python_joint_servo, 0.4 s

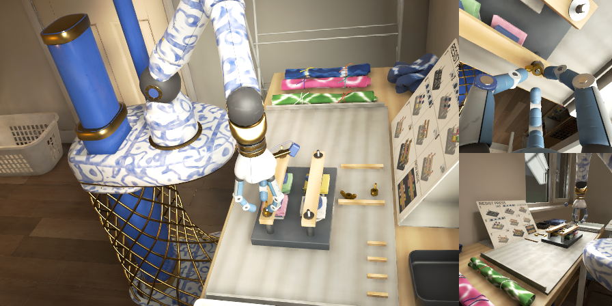R joints 0 35 -54 110 35 53 17, 373 -291 124, 0 -1 -100, 2 -100 1, 29, tips 0 -21 146, 21 10 147, -20 11 147. Torso joints 520. Base. Camera 603 -1027 830, -29 76 -58, 96 23 -18
arm.servo_j([0.007, 0.608, -0.949, 1.925, 0.607, 0.924, 0.300])
arm.gripper.move(0.029)
arm.move_thumb(0.000, -0.021, 0.146)
arm.move_index(0.021, 0.010, 0.147)
arm.move_middle(-0.020, 0.011, 0.147)
torso.move(0.520)
base.move(0.000, 0.000, 0.000)

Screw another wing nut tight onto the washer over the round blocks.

arm.servo_j([-0.124, 0.635, -0.921, 1.796, 0.584, 1.008, 0.428])
arm.gripper.move(0.033)
arm.move_thumb(0.000, -0.025, 0.146)
arm.move_index(0.021, 0.012, 0.146)
arm.move_middle(-0.022, 0.012, 0.147)
